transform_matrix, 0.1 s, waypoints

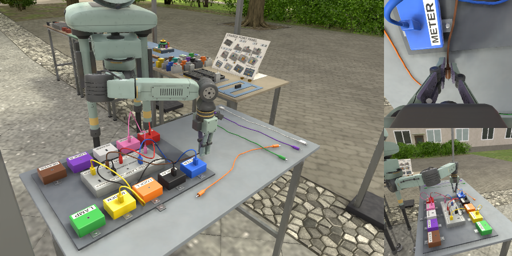R 659 229 51, 0 0 -100, -97 -26 0, 12. Base. Camera 1501 -171 628, -82 34 -46, 37 93 3
matrix: 0.261 -0.965 -0.003 0.659 -0.965 -0.261 -0.004 0.229 0.003 0.004 -1.000 0.051; gripper: 0.012
base: 0.000 0.000 0.000

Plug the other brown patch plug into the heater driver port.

matrix: 0.259 -0.966 -0.002 0.658 -0.966 -0.259 -0.004 0.222 0.004 0.003 -1.000 0.162; gripper: 0.010
